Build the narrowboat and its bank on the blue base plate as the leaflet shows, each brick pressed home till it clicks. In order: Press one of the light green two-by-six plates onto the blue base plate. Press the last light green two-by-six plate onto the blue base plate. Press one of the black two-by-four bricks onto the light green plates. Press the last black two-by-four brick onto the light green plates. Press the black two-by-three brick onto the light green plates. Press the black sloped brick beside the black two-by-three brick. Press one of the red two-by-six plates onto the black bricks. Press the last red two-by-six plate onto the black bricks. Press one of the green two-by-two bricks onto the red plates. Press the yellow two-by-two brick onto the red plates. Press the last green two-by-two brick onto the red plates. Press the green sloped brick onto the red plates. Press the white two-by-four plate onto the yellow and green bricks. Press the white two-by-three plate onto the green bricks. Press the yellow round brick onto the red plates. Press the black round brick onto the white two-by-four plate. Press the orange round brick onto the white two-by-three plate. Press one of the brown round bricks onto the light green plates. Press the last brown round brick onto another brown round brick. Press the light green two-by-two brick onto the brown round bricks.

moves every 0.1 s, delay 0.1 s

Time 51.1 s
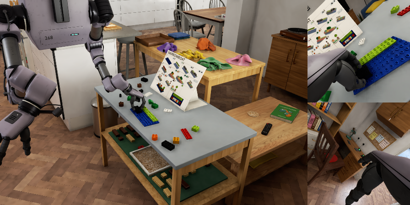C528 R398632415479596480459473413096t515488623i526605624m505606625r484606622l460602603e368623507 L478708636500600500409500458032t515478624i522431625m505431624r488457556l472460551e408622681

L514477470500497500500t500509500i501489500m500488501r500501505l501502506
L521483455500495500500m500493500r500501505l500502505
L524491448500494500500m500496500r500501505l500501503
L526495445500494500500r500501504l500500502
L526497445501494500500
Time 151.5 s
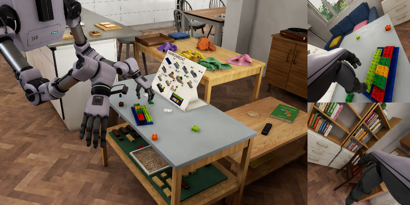C528 R458633443491596472507473404096t515488623i526605624m505606625r484606622l460602603e388623508 L489696643500600500416500554055t515488624i524419625m505419625r489460566l473462559e398633693

L509502529500528500500
L510502529499528501500
L510502529499528501500
L510503527500527500500
L508506524500524500500
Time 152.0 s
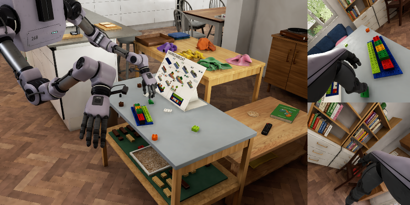C528 R459633443491596472507473404096t515488623i526605624m505606625r484606622l460602603e388623508 L494697659500600501454500589055t515488624i524419625m505419625r489460566l473462559e415618704

L506510519499520500500
L504512512499513500500
L502512505500507501500
L500508502
hold
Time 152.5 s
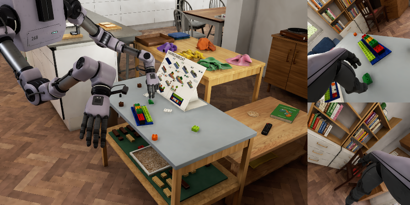C528 R458633443491596472507473404096t515488623i526605624m505606625r484606622l460602603e388623508 L497702666500600499479501598055t515488624i524419625m505419625r489460566l473462559e421621698

hold
hold
L500509500500502499500t500498500i500502500m500501500
L500517500500503499500t500494500i500505500m500505500
L500521499500502500500t500491500i499508500m500508500
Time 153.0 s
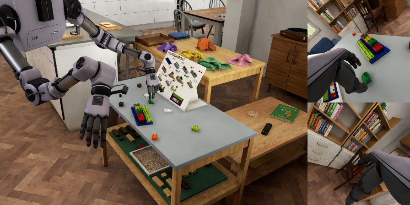C528 R458633443491596472507473404096t515488623i526605624m505606625r484606622l460602603e388623508 L496705667501600500481500598053t515487624i524420625m505419625r489460566l473462559e422624695

L501520499t500489500i499510500m500510500
L500514500501501500500t500489500i499511500m500511500
L500508500t500490500i499511500m500511500
Lt500490500i499505500m500507500
Lt501495499i500503499m500502499
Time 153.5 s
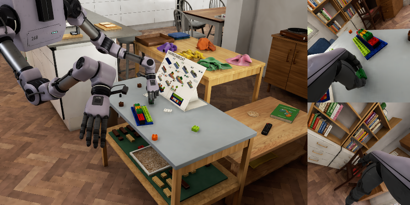C528 R458633443491596472507473404096t515488623i526605624m505606625r484606622l460602603e388623508 L497713666500600500483500599028t515476625i522433626m505433626r489460566l473462559e424627689

L499502501t502483494i499508497m500506496r500500497l500500498
Lt503472489i499514495m500512494
Lt503470489i499516495m500514495r500500497l500500497
Lt503470489i499517495m500514495r500500497
Ll500500498
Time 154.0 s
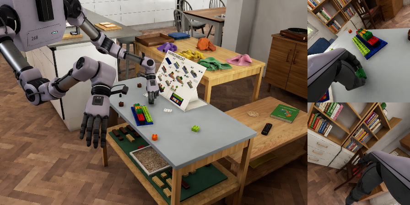C528 R458633443491596472507473404096t515488623i526605624m505606625r484606622l460602603e388623508 L497713666500600500483500599026t515474624i522433625m505433625r489460563l473462557e424627689

Lr500500497l500500498
Lr500499497l500500498
hold
Lr500499497l500499498
hold
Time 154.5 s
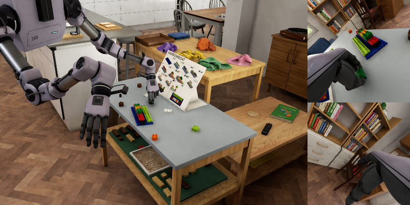C528 R458633443491596472507473404096t515488623i526605624m505606625r484606622l460602603e388623508 L497713666500600500483500599026t515474624i522433625m505433625r488459558l473462554e424627689

hold
L500494500r500499499l500499499
L500486501
L500477502
L500472500l500499499
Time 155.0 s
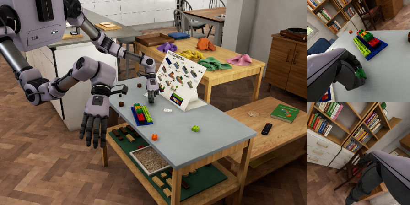C528 R458633443491596472507473404096t515488623i526605624m505606625r484606622l460602603e388623508 L497709666500600501483500599026t514474624i522433625m505433625r488457556l472461552e423624694

L500476500
L500485500
L500493499
L500498499
hold
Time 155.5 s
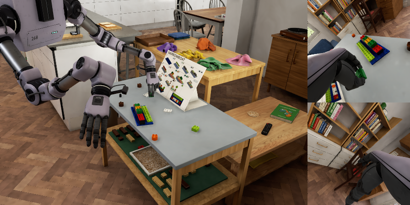C528 R458633443491596472507473404096t515488623i526605624m505606625r484606622l460602603e388623508 L497700666500600500483500599026t514474624i522433625m505433625r488457556l472460551e422620699

hold
B500501499
B498505492
B493514480
B488524465
B484533452
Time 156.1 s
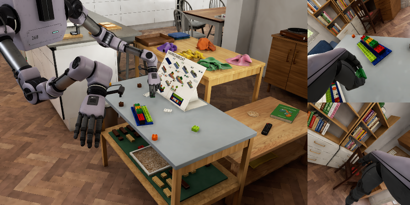C528 R449633443490596473502473404096t515488623i526605624m505606625r484606622l460602603e383623512 L501700664500600500489500599026t514474624i522433625m505433625r488457556l472460551e428620701

B482540441
B480545434
B479549430
B478551427
L501499502 B478548430
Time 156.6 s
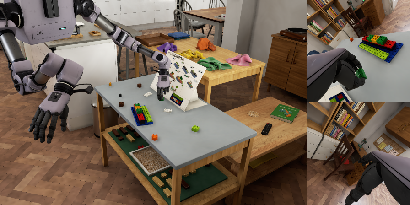C528 R411633451483596476477473406096t515488623i526605624m505606625r484606622l460602603e364623535 L517700653500600501514499599026t514474624i522433625m505433625r488457556l472460551e455620706

B480544435
B482540442
Lt505470489 B485533452
B489523466
B494514479
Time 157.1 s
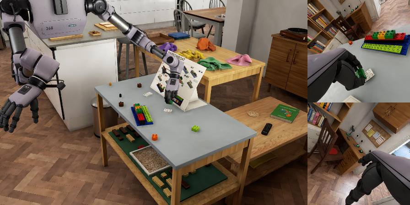C528 R383633465479596480459473413096t515488623i526605624m505606625r484606622l460602603e354623556 L527700641500600500534499594026t515474624i522433625m505433625r488457556l472460551e478620706

hold
hold
hold
hold
hold
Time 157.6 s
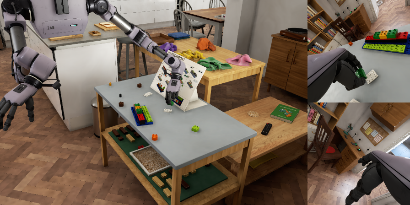C528 R382633465478596480458473413096t515488623i526605624m505606625r484606622l460602603e353623557 L527700639500600500535500594026t515474624i522433625m505433625r488457556l472460551e479620705

hold
L494499497500503500500
L488498493500508500500
L477497486500515500500
L468495480500520501500
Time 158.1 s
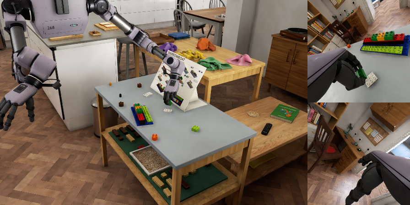C528 R382633465478596480458473413096t515488623i526605624m505606625r484606622l460602603e353623557 L522699636501600500547500589026t515474624i522433625m505433625r488457556l472460551e478622704

L461495477500524501500
L457494475500528500500
L455493473500529500500
L455493473500529500500
L456495474500528500500
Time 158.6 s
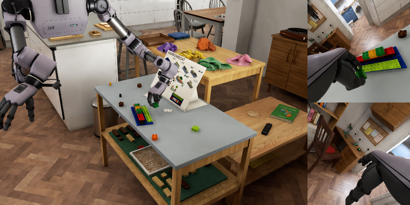C528 R382633465478596480458473414096t515488623i526605624m505606625r484606622l460602603e353623557 L499695623501600500584500555026t515474624i522433625m505433625r488457556l472460551e469633693

L457499475501527501500
L465508479501522501500
L475516485500516501500
L487517493500509500500
L496513498
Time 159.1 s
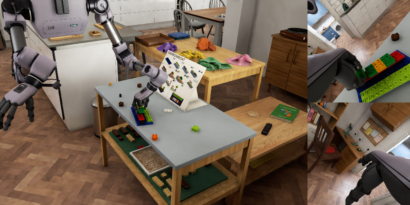C528 R382633465478596480458473414096t515488623i526605624m505606625r484606622l460602603e353623557 L483700613500600499598500522026t515474624i522433625m505433625r488457556l472460551e455643675

L500508500
L500504500
hold
L501501500
hold
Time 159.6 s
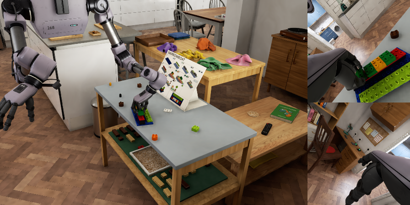C528 R382633465478596480458473413096t515488623i526605624m505606625r484606622l460602603e353623557 L483703613500600500598500522026t515474624i522433625m505433625r488457556l472460551e455644673

L500500500
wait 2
L499501502
L498502503500501501500
L498503503t503471489
L499503501
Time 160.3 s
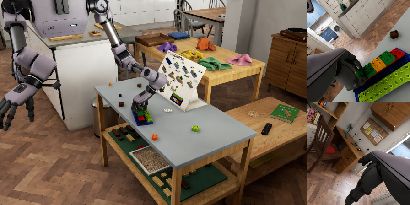C528 R382633465478596480458473413096t515488623i526605624m505606625r484606622l460602603e353623557 L482703614500600500598501521026t515474624i522433625m505433625r488457556l472460551e455644674

L500503500
L500503500
L500506500
L500509501
L500511501
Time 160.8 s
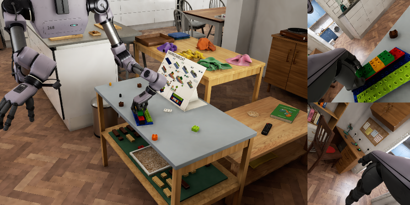C528 R382633465478596480458473413096t515488623i526605624m505606625r484606622l460602603e353623557 L482705614499600500598501521025t515473624i522433625m505433625r488457556l472460551e454644673

L500512502
L500512502
L500511502501500499500
hold
hold
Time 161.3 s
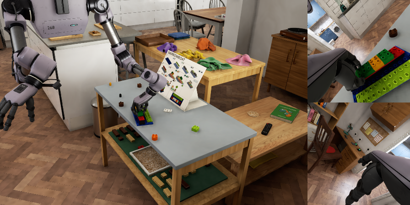C528 R382633465478596480458473413096t515488623i526605624m505606625r484606622l460602603e353623557 L482705614500600500598500520025t515472623i522432625m505432624r488457556l472460551e454644673

L500508501t502478493i499513496m500511496
L499506501t501493498i500505499m500504499
L499503501t500501500i500500501m500501500
L499501500i500499500m500500501
L500500500m500499500
L500498500t501500500i500499500
L500493500t500502500i500497500m500497500
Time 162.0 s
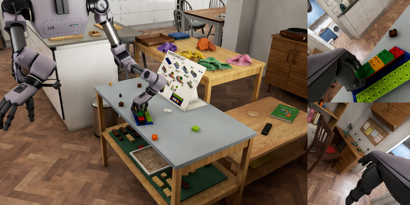C528 R382633465478596480458473413096t515488623i526605624m505606625r484606622l460602603e353623557 L482705614500600500598500521030t515475624i523430626m505430625r488457556l472460551e454644673

L500488500t500507500i501493500m500493500r500501503l500501502
L500486500t500509500m500492500r500502506l501502505
L500488501t500506501m500495501r500502506l501502506
L500493500r500501506l500501505
Ll500500503
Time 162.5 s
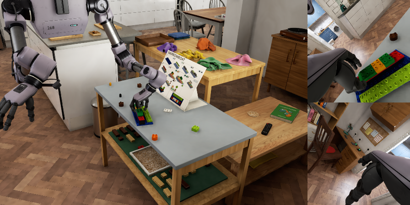C528 R382633465478596480458473413096t515488623i526605624m505606625r484606622l460602603e353623557 L482699614500600500598500521046t515484624i523423626m505422625r489460562l473462556e455644675

Lr500500503l500500502
hold
hold
Lt500503501i500496501m500505498
Lt500512501i501487501m500521487
Lt500521500i502480500m500528471
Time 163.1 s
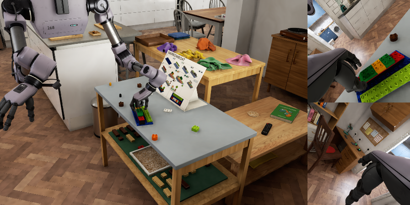C528 R382633465478596480458473413096t515488623i526605624m505606625r484606622l460602603e353623557 L482699614500600500598500521049t515488625i524417627m505431621r489460566l473462559e455643675

Lt500523498i502481499m500526458
Lt500517497i501486498m500512465
Lm500504480
hold
hold
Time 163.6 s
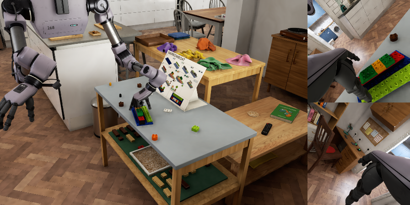C528 R382633465478596480458473413096t515488623i526605624m505606625r484606622l460602603e353623557 L482699614500600500598500521071t515512623i526396625m505456575r489460566l473462559e455643675

Lm500500499
L500500505500501500500t500492502i500503501
L501501513500503500500t500488502i499507501
L503502526500507500500t500486501i499510501
L505502542500512501500t500488497i499510500
L506503554500515501500t500490492i499509496
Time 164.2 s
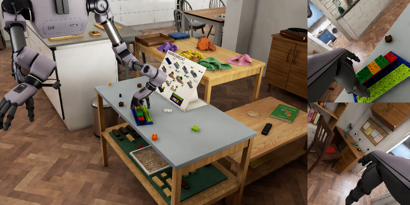C528 R382633465478596480458473413096t515488623i526605624m505606625r484606622l460602603e353623557 L483700622500600500599500513053t515499625i525405626m505456574r489460566l473462559e457642684

L507503561500517500500t500491488i499509492
L507504563500518500500t500491487i499509488
L508504562500517500500t500496493i499509487
L508504564500518500500t500497496i500504494
L507503563500518500500t500500499i500500501
